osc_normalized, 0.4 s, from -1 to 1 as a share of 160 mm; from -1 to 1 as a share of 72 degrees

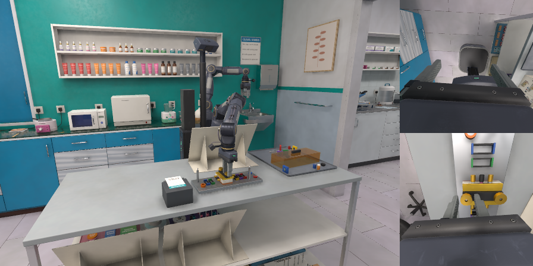R -126 -773 79, -1 0 -100, -15 99 0, 34. L 419 151 385, 0 0 -100, 0 -100 0, 110. Base. Camera -527 -1747 537, 25 94 -23, 97 -26 -1

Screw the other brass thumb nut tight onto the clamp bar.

[0.003, 0.001, -0.002, 0.001, 0.000, 0.654, 0.39, 0.000, 0.000, 0.000, 0.000, 0.000, 0.000, -1.00, 0.000, 0.000, 0.000]
